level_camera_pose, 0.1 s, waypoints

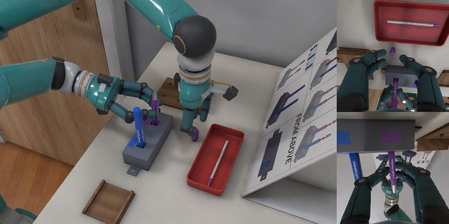R -52 557 543, 93 25 -27, 28 0 96, 8, tips 0 -13 145, 12 11 146, -12 11 146. L 41 573 516, 3 100 6, -39 7 -92, 28, tips 0 23 145, 12 -22 146, -12 -22 146. Camera 638, -2 72 69, 100 3 0
R487639386593525473528500596008t500500500i500500500m500500500 L510643379503600506461507408028t500500500i500500500m500500500

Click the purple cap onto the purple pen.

R488639386593524473528500596000t500516493i500490496m500489496 L510645379503600506461507408028m500501500
